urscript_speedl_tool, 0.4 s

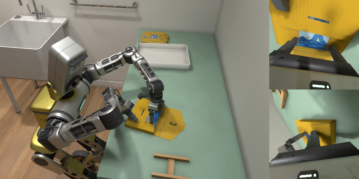R -2 935 808, 67 70 -25, -65 71 25, 0. L 108 944 854, 1 100 0, 37 -1 93, 110. Base. Camera 1777, -1 66 75, 100 1 0

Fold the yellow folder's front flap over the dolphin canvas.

speedl(in_tool([0.001, 0.001, 0.001, 0.00, 0.00, 0.00]), a=5) # right
rq_move(255) # right
speedl(in_tool([-0.029, -0.006, -0.052, 0.00, -0.09, 0.00]), a=5) # left
rq_move(0) # left
set_base([0.000, 0.000, 0.000])
